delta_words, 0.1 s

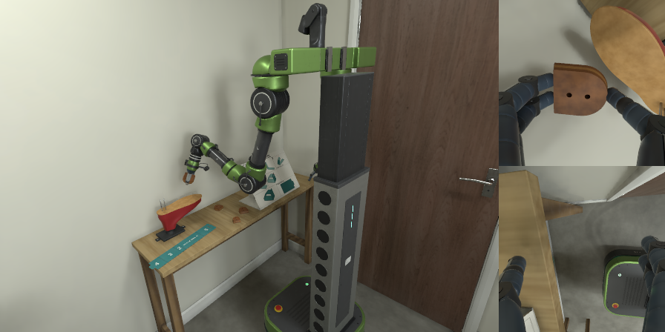R 445 807 1710, 0 99 16, 72 11 -69, 126, tips 0 -75 146, 12 74 147, -12 74 147. L -362 556 1329, -38 81 46, -15 43 -89, 55, tips 0 35 145, 12 -37 146, -12 -37 146. Base. Camera 830, -2 36 93, 100 6 0

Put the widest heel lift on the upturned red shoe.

R right 0 tipaway 0 L left 57 up 6 near 48 tipnear 14 cw 15 tipright 1 close 15t500472491i500526494m500525494 B500500500
